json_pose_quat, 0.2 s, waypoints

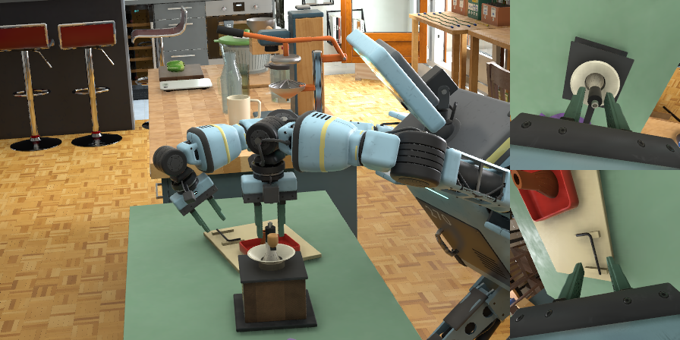R 599 -362 848, -50 2 -87, 87 -2 -50, 40. L 615 61 972, 0 -1 -100, -96 29 -1, 34. Base. Camera 1257 1610 1626, -35 -89 -30, -92 38 -4
{"right": {"position": [0.599, -0.362, 0.848], "rotation": [0.186, -0.693, -0.674, 0.178], "gripper": 0.040}, "left": {"position": [0.615, 0.061, 0.972], "rotation": [0.001, 0.598, -0.802, 0.004], "gripper": 0.034}, "base": [0.000, 0.000, 0.000]}

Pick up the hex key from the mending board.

{"left": {"position": [0.615, 0.061, 0.987]}}
